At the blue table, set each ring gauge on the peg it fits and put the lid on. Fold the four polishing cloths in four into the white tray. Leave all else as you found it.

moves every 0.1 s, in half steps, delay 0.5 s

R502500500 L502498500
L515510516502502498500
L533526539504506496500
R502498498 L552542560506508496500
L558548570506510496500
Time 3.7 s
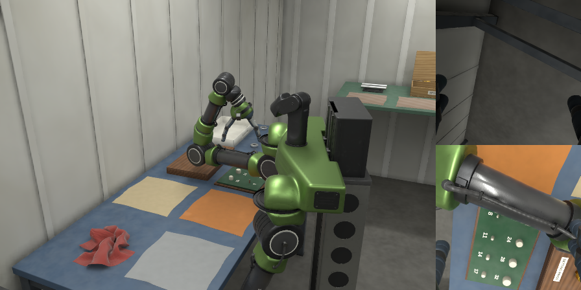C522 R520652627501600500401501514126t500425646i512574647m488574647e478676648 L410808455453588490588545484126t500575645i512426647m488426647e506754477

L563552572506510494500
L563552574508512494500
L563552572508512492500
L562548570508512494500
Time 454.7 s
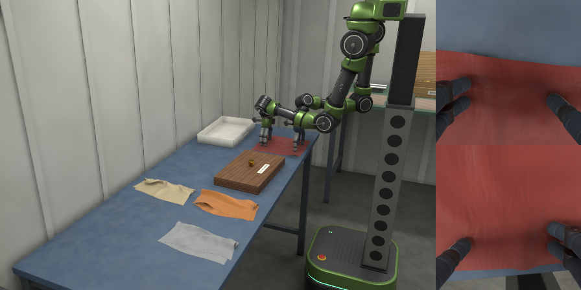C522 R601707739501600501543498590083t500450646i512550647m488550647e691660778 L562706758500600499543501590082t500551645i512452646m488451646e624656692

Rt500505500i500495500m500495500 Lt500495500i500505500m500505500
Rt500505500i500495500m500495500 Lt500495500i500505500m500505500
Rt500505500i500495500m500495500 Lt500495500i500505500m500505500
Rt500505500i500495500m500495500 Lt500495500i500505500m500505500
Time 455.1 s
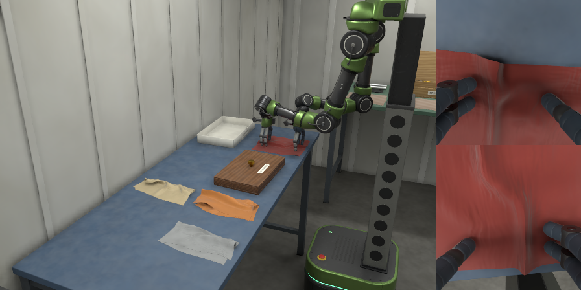C522 R601707739501600501543498590073t500456645i512545647m488546647e691660778 L562706758500600499543501590069t500544645i512458646m488457646e624656692

Rt500505500i500495500m500495500 Lt500495500i500505500m500505500
Rt500505500i500495500m500495500 Lt500495500i500505500m500505500
Rt500505500i500495500m500495500 Li500505500m500505500
Rt500505500i500495500m500495500 Lt500496500i500505500m500505500
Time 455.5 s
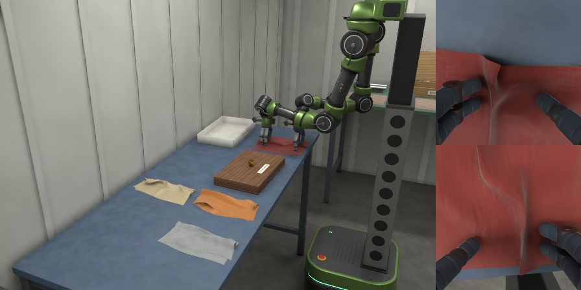C522 R601707739501600501543499590063t500461645i512541647m488541647e691660778 L562706758500600499543501590059t500539645i512463646m488463646e624656692

Rt500505500i500495500m500495500 Lt500496500i500505500m500505500
Rt500505500i500494500m500495500 Lt500496500i500504500m500505500
Rt500505500i500494500m500495500 Lt500496500i500504500m500505500
Rt500505500i500494500m500495500 Lt500496500i500504500m500505500
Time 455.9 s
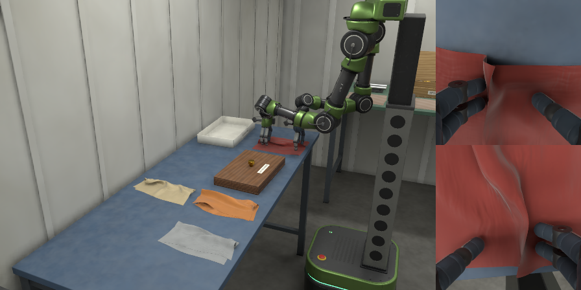C522 R601707739501600501543499590053t500465646i512535647m488536647e691660778 L562706758500600499543501590048t500534645i512469646m488468646e624656692

Rt500505500i500494500m500495500 Li500504500m500505500
Rt500505500i500494500m500495500 Lt500496500i500504500m500505500
Rt500505500i500494500m500495500 Li500504500m500505500
Rt500505500i500494500m500495500 Lt500496500i500504500m500505500
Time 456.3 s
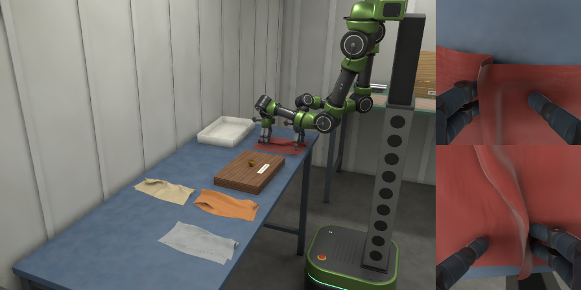C522 R601707739501600501543499590043t500471646i512530647m488531647e691660778 L562706758500600499543501590039t500530645i512474646m488474646e624656692

Rt500505500i500494500m500495500 Li500504500m500505500
Rt500505500i500494500m500495500 Lt500497501i500504500m500505500
Rt500505500i500494500m500495500 Lt500497501i500504500m500505500
Rt500505500i500494500m500495500 Lt500497500i500504500m500505500
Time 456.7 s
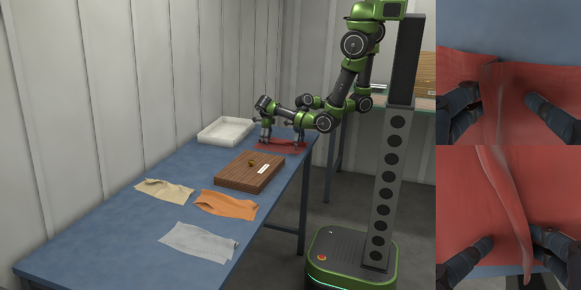C522 R601706739501600501543499590031t500476646i512523647m488526647e691660778 L562706758500600499543501590030t500526645i512478646m488479646e624656692

Rt500505500i500494500m500495500 Lt500496500i500504500m500505500
Rt500505500i500494500m500495500 Lt500495500i500504500m500505500
Rt500506500i500494500m500494500 Li500504500m500505500
Rt500506499i500493499m500494499 Lt500496500i500504500m500505500
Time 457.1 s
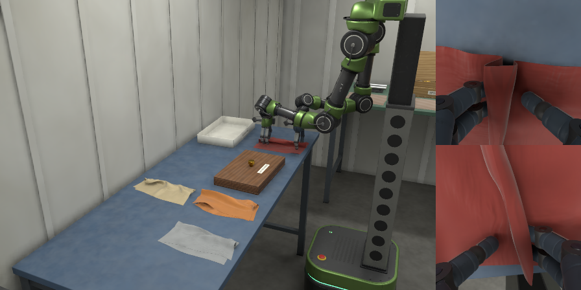C522 R601706739501600501543499590020t500481646i512517647m488520647e691660778 L562706758500600499543501590021t500522645i512483646m488485646e624656692

Rt500506500i500494500m500494500 Lt500496500i500504500m500505500
Rt500506500i500494500m500495500 Lt500495500i500504500m500506500
Ri500494500m500495500 Li500505500m500506499
Ri500493499m500494499 Lt500495500i500505500m500506499
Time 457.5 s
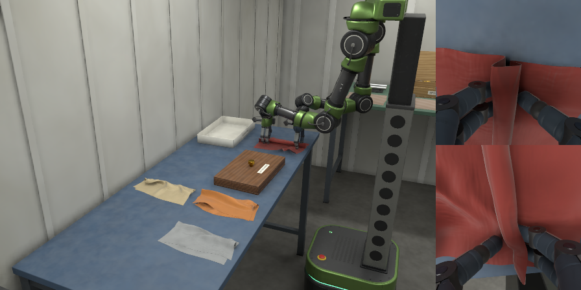C522 R601706739500600501543499590010t500486646i512511647m488515647e691660778 L562706758500600499543501590012t500518645i512487646m488490647e624656692

Rt500501499i500497499m500493499 Lt500495500i500505500m500504500
Rm500493499 Lt500495500i500505500
Rm500492499 Lt500500499i500506499
Rt500504498i500496498m500497498 Lt500494498i500505498m500506498
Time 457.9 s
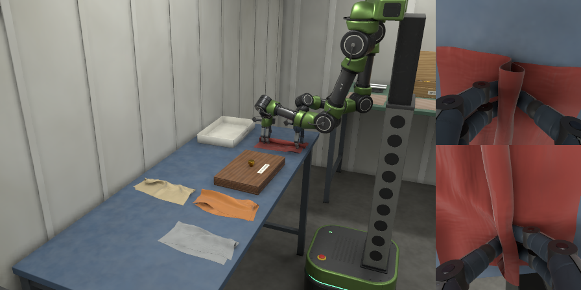C522 R601706739500600501543498590000t500491646i512506648m488510647e691660778 L562706758500600499543501590004t500514645i512491647m488495647e624656692

Rt500512495i500490496m500492496 Lt500485493i500511494m500512494
Rt500519491i500484493m500487493 Lt500477489i500515492m500517491
Rt500524487i500480490m500482491 Lt500476488i500516491m500519490
Ri500481490
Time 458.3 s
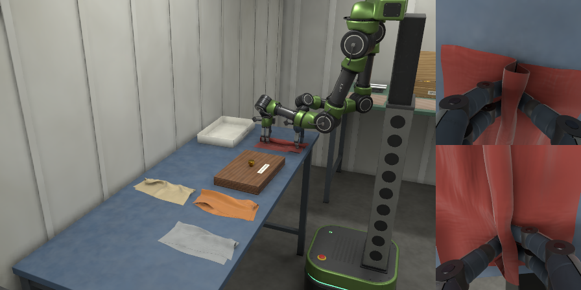C522 R601706739500600502543498590000t500490647i512505648m488507648e691660778 L562706758500600499543501590000t500513647i512494648m488496648e624656692

L502502500500500502500
hold
hold
hold
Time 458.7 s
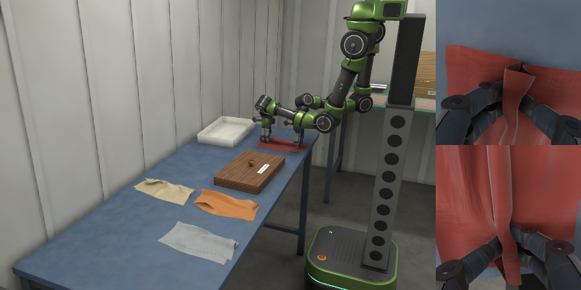C522 R601706739500600501543498590000t500491646i512504648m488506647e691660778 L562706758500600499543501590000t500511646i512496647m488498647e624656692

hold
hold
hold
hold
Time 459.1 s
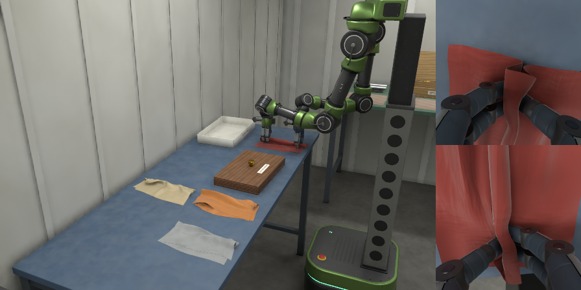C522 R601706739500600501543499590000t500491646i512504647m488506647e691660778 L562706758499600499543501590000t500511645i512496646m488498647e624656692

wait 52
R502488498 L500488500
R502472498 L500474500
R502460498t500522488 L500460500
R504456498 L500454500
R506456498 L502454500
R508456498 L504454500
R512458496 L506456498
R514458494 L510456496
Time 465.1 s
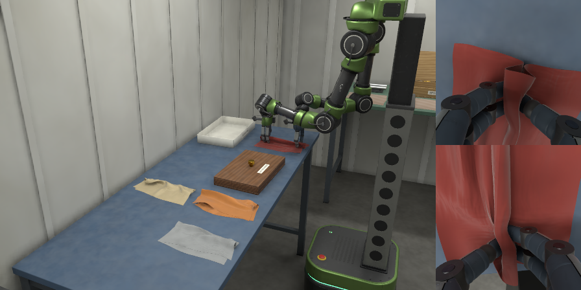C522 R601704739500600501543498590000t500492646i512504647m488505647e690660778 L562704758499600499543501590000t500511645i512497646m488497647e624656692

R518458491500498500500 L514456492500498500500
R520458489 L518456489
R524458489 L518456489
R524460489500498498500 L520458489
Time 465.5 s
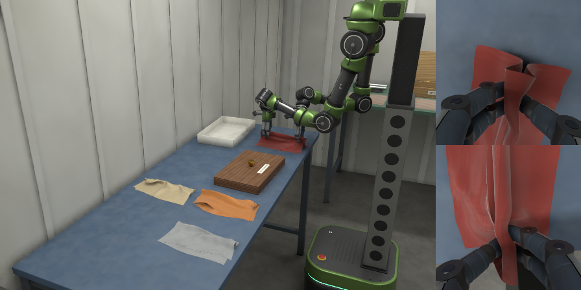C522 R601696739500600501543499590000t500492646i512504647m488505647e690660778 L562696757499600499543501590000t500511645i512497646m488497647e624656692

R524460489 L520458489500498500500
R522460487 L520458489
R522462489500498500500 L518460489
R522468489 L518464491
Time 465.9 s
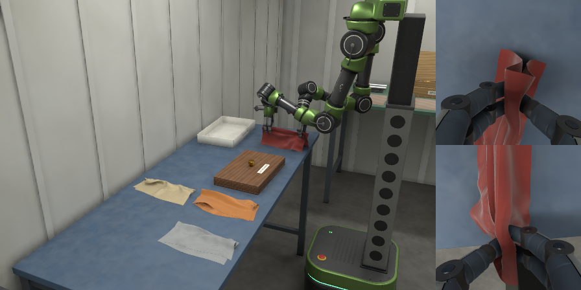C522 R604689738500600501542499591000t500492646i512504647m488505647e690660778 L564689756499600499542501591000t500511645i512497646m488497647e625656692

R520480493492498502500 L516476495492498504500
R516494497484500507500 L512492500484498507500
R512510506476500509500 L510508506476500511500
R510520512474500511500 L508518514474500511500
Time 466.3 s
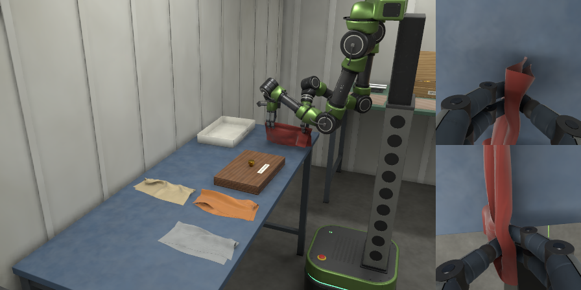C522 R607682736501600501542498591000t500492646i512504647m488505647e689660777 L568682754499600499542501591000t500511645i512497646m488497647e626657691

R511526516476500511500 L509522518478500511500
R513524520482500509500 L509522522482500509500
R513522522486500506500 L511520524486500508500
R513520524486500504500 L511518526488500506500
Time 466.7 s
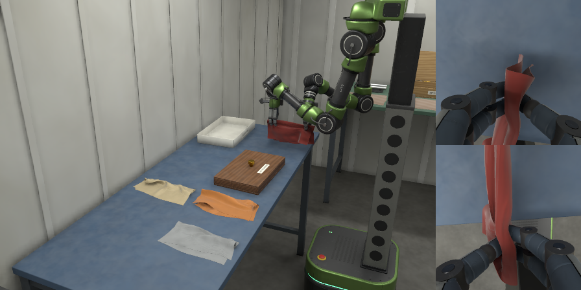C522 R610679735498600496541504591000t500492646i512504647m488505647e691660778 L570679753497600493541507591000t500511645i512497646m488497647e627657691

R515520525486500504500 L513516528488500506500
R515520527486500506500 L513516530488500506500
R515520529486500508500 L513516532486500506500
R517520529484500509500 L513518532484500509500
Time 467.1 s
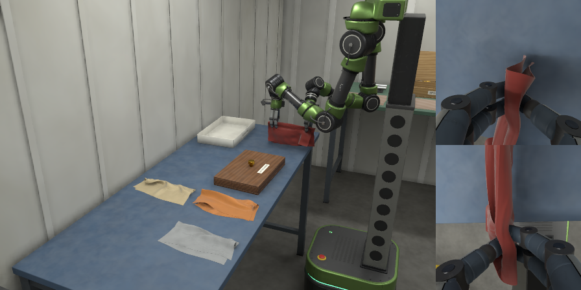C522 R611683738492598484541518590000t500492645i512504647m488505647e701659780 L571683755492598480540521589000t500511645i512497646m488497647e627656694

R517520531482500509500 L515518533482500509500
R517520531480500509500 L515518533482500511500
R517520531480500509500 L515516533482500509500
R517520531480500509500 L515518533480500509500
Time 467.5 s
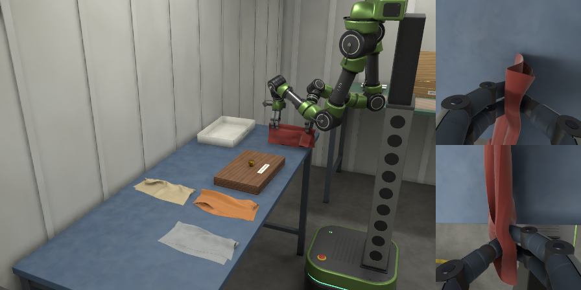C522 R613686742489596476540527588000t500492645i512504647m488505647e709658780 L573686760488596473539529587000t500511645i512497646m488497647e627656697

R517522531480500509500 L515516533480500509500
R517522533480500509500 L515518533480500511500
R517520533480500509500 L513516534482500511500
R517518531482500509500 L513518534482500511500
